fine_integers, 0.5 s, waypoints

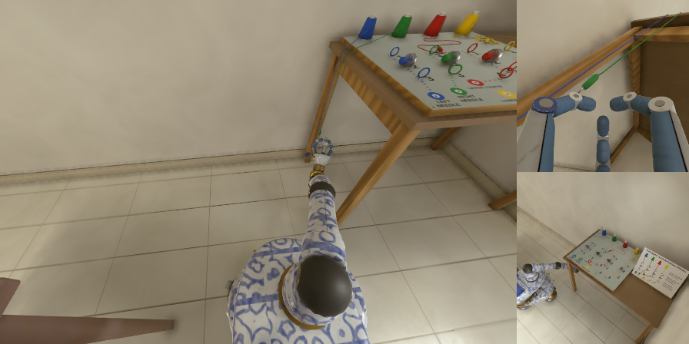R 740 -308 367, 76 -32 56, -60 -69 41, 23, tips 0 -20 133, 17 10 133, -17 10 133. Base. Head -7 51. Camera 15 142 1045, 62 -7 -78, -11 -99 0
74021,-30814,36696,11857,682,20086,2332,0,-1964,13278,1691,965,13278,-1705,1021,13265,0,0,0,-1148,8974

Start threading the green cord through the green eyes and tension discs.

75835,-28578,37899,11858,680,20086,2341,0,-1971,13279,1706,963,13271,-1711,1035,13259,0,15,-1,-1148,8974
